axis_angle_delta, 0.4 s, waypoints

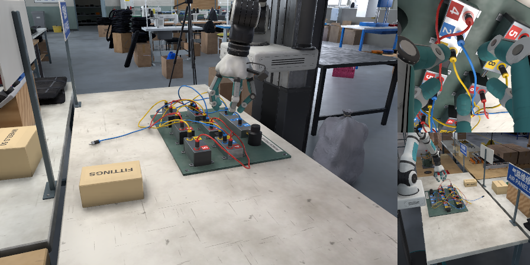R 367 431 158, 12 -7 -99, 85 -51 14, 55, tips 0 -36 147, 35 -12 147, 21 29 147, -21 29 147, -34 -11 147. Base. Camera 738 1217 437, -31 -87 -39, -94 34 0

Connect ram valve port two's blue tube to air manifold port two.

position: 0.0 0.1 0.9; rotation: -0.91 0.36 -0.19 0.2; gripper: 5.6; thumb: 0.0 0.1 0.0; index: -0.1 0.0 -0.1; middle: 0.0 0.0 0.0; ring: 0.0 0.0 0.0; little: 0.0 0.1 0.0
base: 0.0 0.0 0.0
